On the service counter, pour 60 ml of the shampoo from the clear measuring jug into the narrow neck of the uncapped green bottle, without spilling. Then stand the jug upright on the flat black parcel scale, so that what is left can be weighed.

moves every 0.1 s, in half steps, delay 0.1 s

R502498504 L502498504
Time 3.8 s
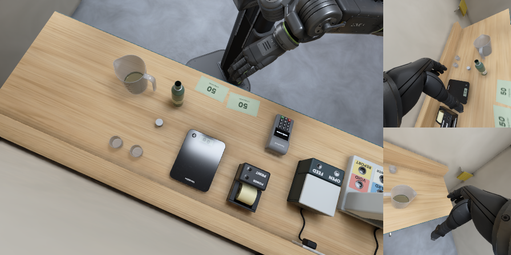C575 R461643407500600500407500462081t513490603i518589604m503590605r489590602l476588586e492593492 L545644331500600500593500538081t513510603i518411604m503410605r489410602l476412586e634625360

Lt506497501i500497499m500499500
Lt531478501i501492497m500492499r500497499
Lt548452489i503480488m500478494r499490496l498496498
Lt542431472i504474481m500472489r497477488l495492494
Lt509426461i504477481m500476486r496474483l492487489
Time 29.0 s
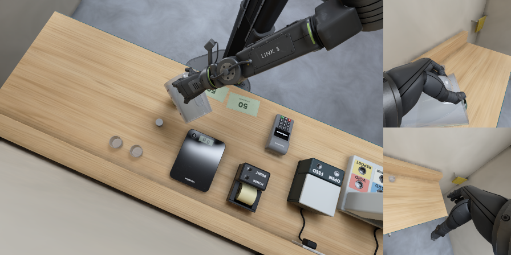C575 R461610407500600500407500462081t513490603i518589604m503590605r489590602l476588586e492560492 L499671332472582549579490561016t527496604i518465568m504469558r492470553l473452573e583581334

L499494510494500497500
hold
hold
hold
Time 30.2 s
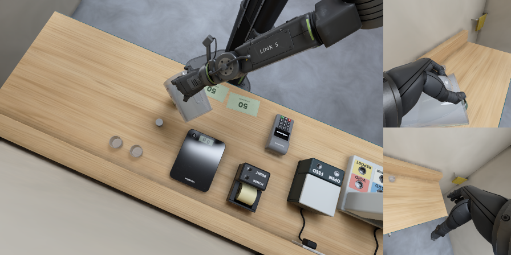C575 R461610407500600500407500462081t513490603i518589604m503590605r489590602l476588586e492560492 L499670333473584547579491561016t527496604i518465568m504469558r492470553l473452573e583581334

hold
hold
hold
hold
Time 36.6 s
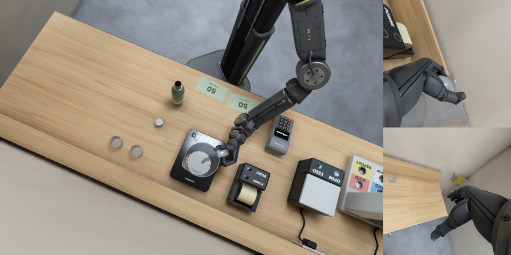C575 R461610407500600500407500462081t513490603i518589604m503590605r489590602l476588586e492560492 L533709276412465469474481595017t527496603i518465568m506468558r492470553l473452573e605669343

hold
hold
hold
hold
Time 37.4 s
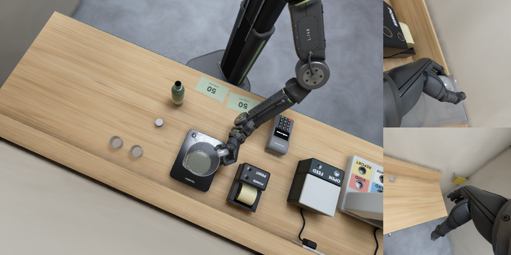C575 R461610407500600500407500462081t513490603i518589604m503590605r489590602l476588586e492560492 L533709276412464469475481595017t527496604i518465568m506468558r492470553l473452573e605670343

hold
hold
L500498503
L500502503
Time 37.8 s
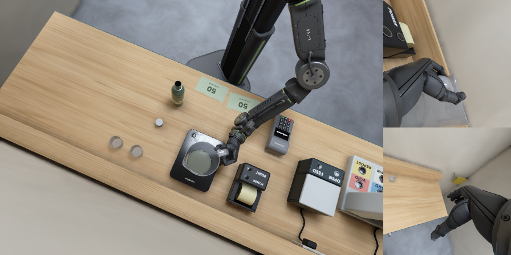C575 R461610407500600500407500462081t513490603i518589604m503590605r489590602l476588586e492560492 L533709276412464469475481595017t527496603i518465568m506468558r492470553l473452573e605670343

L502506504
L502508504
L502508504
L502506504
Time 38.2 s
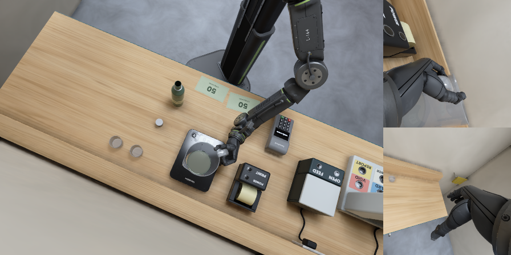C575 R461610407500600500407500462081t513490603i518589604m503590605r489590602l476588586e492560492 L533711276412464469475481595017t527496603i518465568m506468558r492470553l473452573e604671344

L500504503
L500504503
L500504503
L500496503
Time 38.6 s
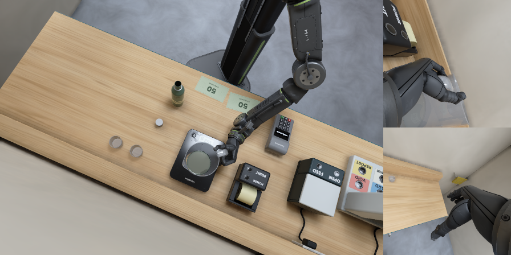C575 R461610407500600500407500462081t513490603i518589604m503590605r489590602l476588586e492560492 L533712276412464469475481595017t527496603i518465568m506469558r492470553l473452573e603672344

hold
hold
L503496503
hold
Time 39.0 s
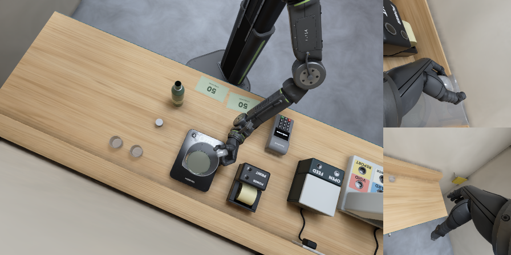C575 R461610407500600500407500462081t513490603i518589604m503590605r489590602l476588586e492560492 L533712276412464469475481595017t527496603i518465568m506469558r492470553l473452573e603672344

hold
hold
Lt494483502i501496499m499495501r499496501l502501498
L501498501t517456493i501482509m498479521r498482521l503503494
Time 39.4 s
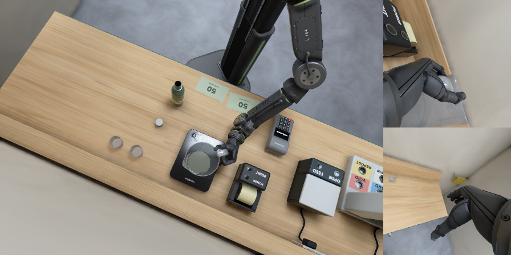C575 R461610407500600500407500462081t513490603i518589604m503590605r489590602l476588586e492560492 L533712276412464469475481595017t527496603i518465568m506468558r492470553l473452573e604672344

L506498500t524442482i502464517m498449532r496454533l501495501
L508500497t517440471i502464516m500459529r498458530l499491505
L511498494t497454470i501482508m500480512r499479513l499490506
L511498494t489473481i500497503m500494503l501493503
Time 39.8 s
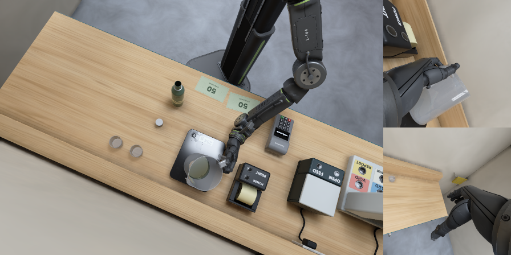C575 R461610407500600500407500462081t513490603i518589604m503590605r489590602l476588586e492560492 L534712276412464469475481595000t553435584i520429586m504425592r489429588l473447574e604672344

L514498494t497489489i499505501m500502501r500506500l500496502
L514498497t507500495m500503500l499499501
L510498498l499500500
Lt507502498
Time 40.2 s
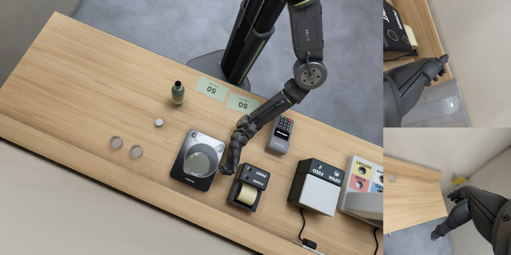C575 R461610407500600500407500462081t513490603i518589604m503590605r489590602l476588586e492560492 L536712274412464469475481595000t549418569i519432588m504428593r489434589l474442577e604671344

hold
L503496503
L503488503
L503476503
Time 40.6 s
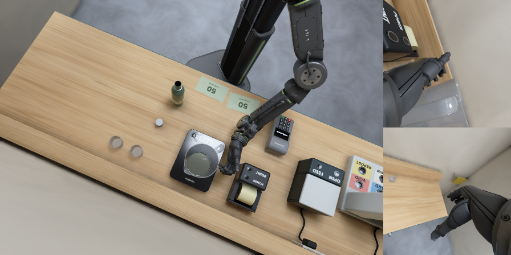C575 R461610407500600500407500462081t513490603i518589604m503590605r489590602l476588586e492560492 L536712274412464469475481595000t554420567i519432588m504429593r489434589l474442577e604671344

L501454501
L501432501
L504408501
L507392501e537402461
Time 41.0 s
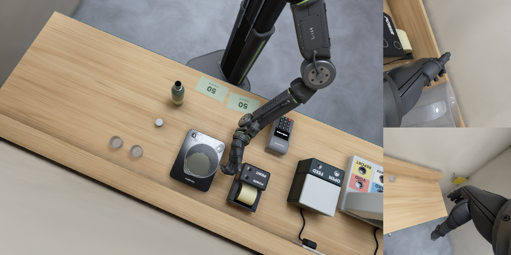C575 R461610407500600500407500462081t513490603i518589604m503590605r489590602l476588586e492560492 L537702274412464469474480595000t554420567i519432588m504429593r489434589l474442577e609663341

L511394502e530392459
L517404502e519396463
L525416499e528416485
L532426498e543446510
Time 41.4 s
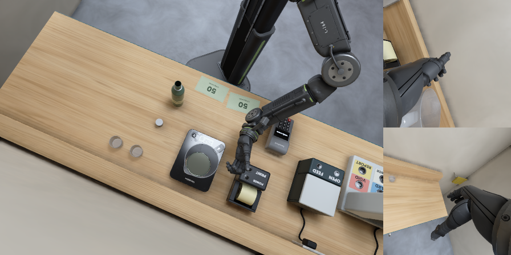C575 R461610407500600500407500462081t513490603i518589604m503590605r489590602l476588586e492560492 L539687273412464469474480595000t554420567i519432588m504429593r489434589l474442577e613649336

L528446499
hold
hold
hold
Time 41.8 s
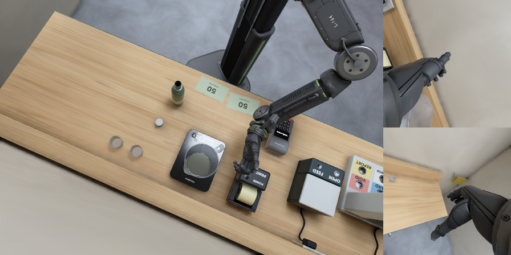C575 R461610407500600500407500462081t513490603i518589604m503590605r489590602l476588586e492560492 L543679273412464469475480595000t554420567i519432588m504429593r489434589l474442577e619642337

hold
L501498501
hold
hold
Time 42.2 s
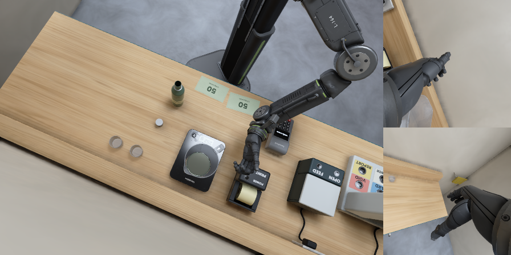C575 R461610407500600500407500462081t513490603i518589604m503590605r489590602l476588586e492560492 L543679273412464469475480595000t554420567i519432588m504429593r489434589l474442577e619642337

hold
hold
hold
hold
